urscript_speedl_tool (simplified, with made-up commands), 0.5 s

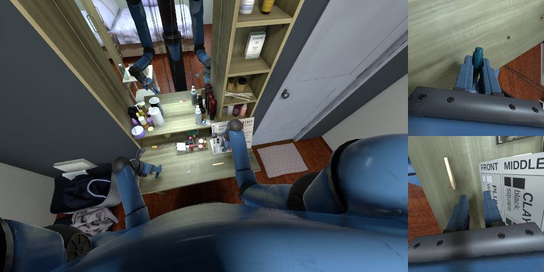R 126 778 402, -13 99 -3, -20 0 98, 27. L -273 794 265, 47 86 18, 86 -40 -33, 16. Base. Camera 893, 0 85 53, 100 0 0

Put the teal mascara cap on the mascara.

right: speedl(in_tool([-0.233, -0.090, 0.043, 0.00, 0.17, 0.02]), a=5)
right: rq_move(182)
left: speedl(in_tool([0.080, 0.066, -0.008, -0.39, 0.31, 0.60]), a=5)
left: rq_move(255)
set_base([0.000, 0.000, 0.000])
